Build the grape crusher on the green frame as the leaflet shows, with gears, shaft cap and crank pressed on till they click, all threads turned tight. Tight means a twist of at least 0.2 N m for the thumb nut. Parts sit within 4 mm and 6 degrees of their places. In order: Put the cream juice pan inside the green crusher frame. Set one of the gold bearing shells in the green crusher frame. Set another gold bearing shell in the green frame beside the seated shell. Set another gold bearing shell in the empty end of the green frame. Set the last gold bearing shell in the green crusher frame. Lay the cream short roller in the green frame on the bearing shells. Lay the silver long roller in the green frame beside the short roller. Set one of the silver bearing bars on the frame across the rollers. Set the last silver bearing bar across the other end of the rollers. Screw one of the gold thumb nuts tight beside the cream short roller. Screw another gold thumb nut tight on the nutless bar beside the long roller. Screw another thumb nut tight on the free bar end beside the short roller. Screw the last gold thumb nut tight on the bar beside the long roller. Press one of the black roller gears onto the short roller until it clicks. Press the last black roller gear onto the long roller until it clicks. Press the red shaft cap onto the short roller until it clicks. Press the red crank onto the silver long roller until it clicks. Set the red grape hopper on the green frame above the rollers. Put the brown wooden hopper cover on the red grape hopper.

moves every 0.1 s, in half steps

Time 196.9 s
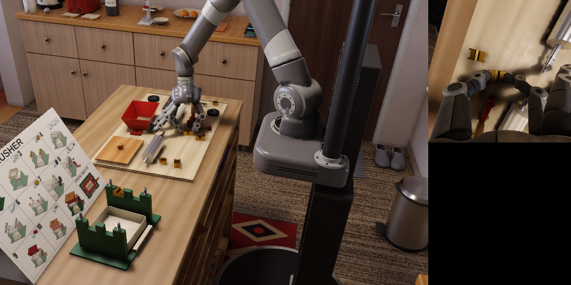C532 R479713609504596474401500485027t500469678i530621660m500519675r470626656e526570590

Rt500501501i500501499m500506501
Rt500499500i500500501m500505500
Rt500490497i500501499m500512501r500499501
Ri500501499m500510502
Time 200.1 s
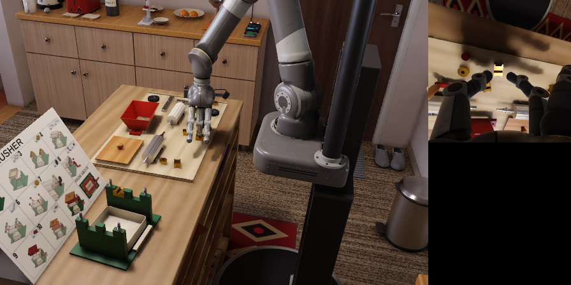C532 R493706600500600494494494400029t500473675i530623658m500525678r470624658e545557578

R502516501
R502528501
R500532500
R498528499
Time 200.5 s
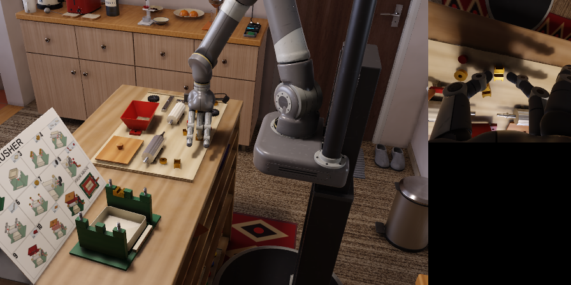C532 R493711600500600493494493400029t500473675i530623658m500525678r470625657e542559581

R501516498
hold
Rt500499501
hold
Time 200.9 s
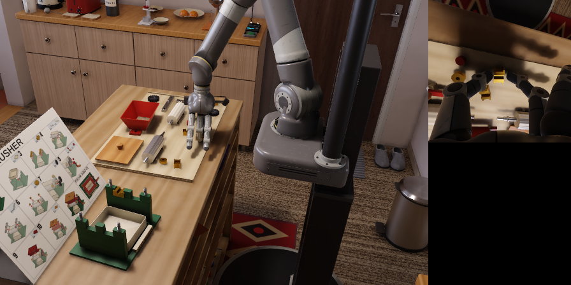C532 R493713600500600494494494400029t500473675i530623658m500525678r470625657e540560582

R500502500500500500500
Rt500503501m500496500
Rt500504500m500495500
Rt500505500m500495500
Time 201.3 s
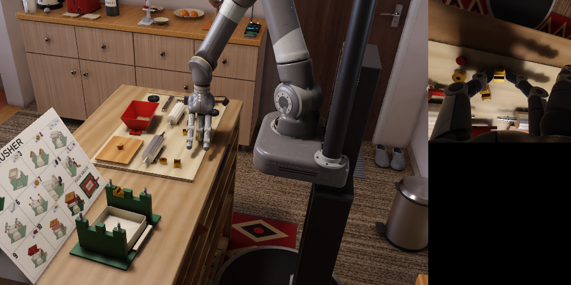C532 R493713600499600495494494400025t500474676i530623658m500522678r470625657e540560582

Rt500505500m500495500
Rt500505500m500495500
Rt500505500m500495500
Rt500503499i500501499m500495498
R501504498t500511496i500498501m500483493r500495504
